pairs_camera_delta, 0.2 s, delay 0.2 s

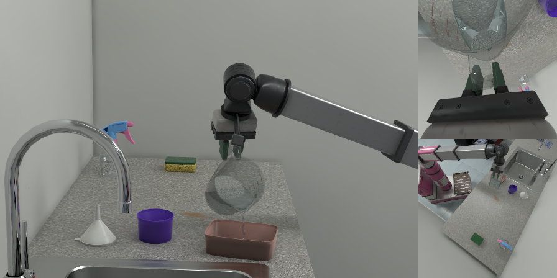R 51 30 1643, -10 85 52, -97 2 -22, 22. Camera 601, 3 -97 -23

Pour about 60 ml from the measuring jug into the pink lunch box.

position x=+0 y=-1 z=+0 rotation rx=-0.2 ry=+0.0 rz=+0.0 grip=-22
